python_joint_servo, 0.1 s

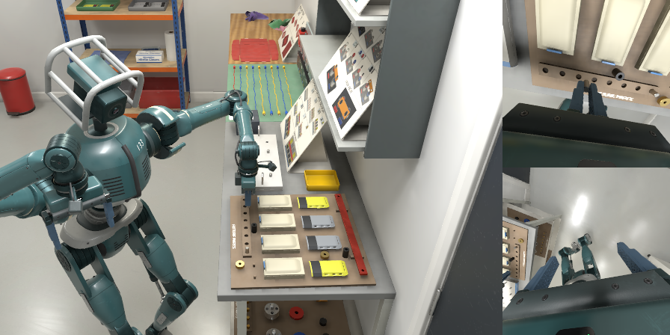R joints 150 58 -111 100 -53 115 -118, 349 -305 402, 0 1 -100, -30 -95 -1, 110. L joints 101 79 -106 127 -91 84 86, 343 319 90, 0 -1 -100, 61 -79 1, 11. Torso joints 393. Base. Camera 1092 -704 1094, -48 67 -56, 81 59 1
right.servo_j([2.625, 1.008, -1.940, 1.739, -0.926, 2.002, -2.067])
right.gripper.move(0.110)
left.servo_j([1.755, 1.378, -1.844, 2.219, -1.593, 1.470, 1.492])
left.gripper.move(0.011)
torso.move(0.393)
base.move(0.000, 0.000, 0.000)

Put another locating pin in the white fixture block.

left.servo_j([1.760, 1.584, -1.822, 2.260, -1.607, 1.525, 1.332])
left.gripper.move(0.000)
